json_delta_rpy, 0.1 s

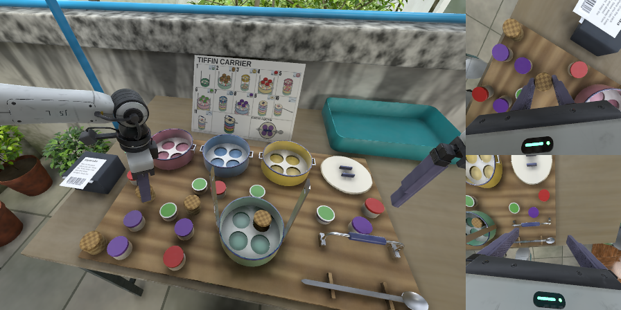R 361 -343 224, 0 0 -100, -26 -97 0, 128. L 433 297 75, -12 17 -98, 81 59 0, 46. Base. Camera 150 9 547, 69 8 -72, 11 -99 0

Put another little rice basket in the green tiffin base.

{"left": {"position": {"x": 3.5, "y": -19.0, "z": 10.0}, "rotation": {"roll": -0.1, "pitch": 0.1, "yaw": 0.3}, "grip": 0.33}}
